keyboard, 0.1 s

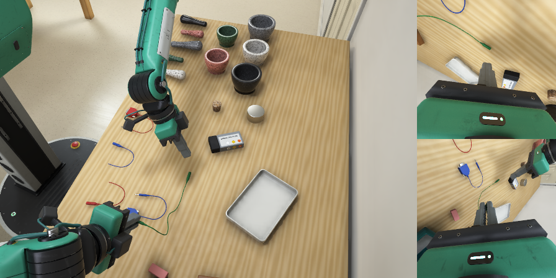R -157 621 262, 30 73 62, 31 -68 66, 5. L -62 697 490, 39 88 -28, 1 29 96, 0. Camera 1579, 0 79 61, 100 0 0

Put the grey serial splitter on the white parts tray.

R> x5 L> d2 w3 i1 z40
